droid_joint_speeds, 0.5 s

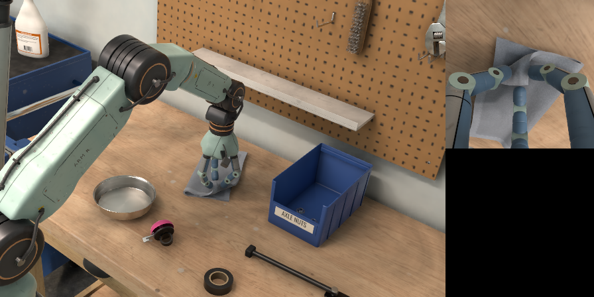R joints -45 40 77 -8 56 -103, 407 418 916, 0 0 -100, -88 48 0, 24, tips 0 -20 146, 17 10 147, -17 10 147. Torso joints 256. Camera 199 -786 1786, 15 83 -53, 99 -13 8

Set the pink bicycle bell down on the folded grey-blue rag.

[0.07, -0.05, 0.07, 0.01, -0.03, -0.07, 0.83, 0.000, 0.000, 0.000, 0.000, 0.000, 0.000, 0.003, -0.001, 0.000, 0.000]
